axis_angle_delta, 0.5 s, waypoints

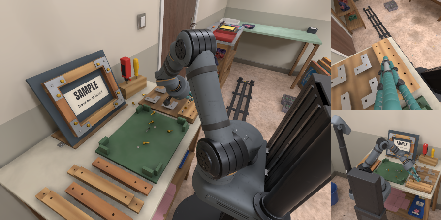R 330 -285 64, -19 -73 -66, -92 -10 38, 11. Base. Camera 124 487 582, 32 -72 -62, -89 -46 7

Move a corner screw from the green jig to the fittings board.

position: 0.0 -0.1 -0.7; rotation: -0.93 -0.38 -0.01 0.5; gripper: 0.9
base: 0.0 0.0 0.0
